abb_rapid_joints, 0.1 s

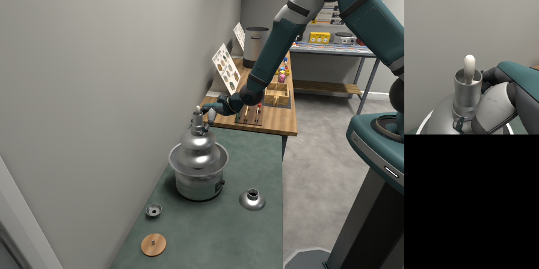R joints 35 40 119 -29 52, 559 -304 286, 58 17 -80, 28 -96 -1, 44, tips 16 18 124, 24 76 125, 7 77 125. Torso joints 763. Base. Camera 653 494 785, -11 -83 -55, -99 14 -1
MoveAbsJ [34.9,40.2,118.9,-29.3,51.9], vmax, fine, tool0;
g_MoveTo 43.9;
Set_thumb [15.6,17.5,124.2];
Set_index [24.3,75.7,124.9];
Set_middle [6.7,77.2,125.0];
Set_torso [762.8];
Set_base [0.0,0.0,0.0];

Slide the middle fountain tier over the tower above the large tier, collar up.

MoveAbsJ [34.9,41.8,118.6,-30.6,51.9], vmax, fine, tool0;
g_MoveTo 29.4;
Set_thumb [18.2,46.3,116.2];
Set_index [22.6,61.6,122.1];
Set_middle [6.0,61.9,120.8];
Set_base [0.1,0.0,0.0];
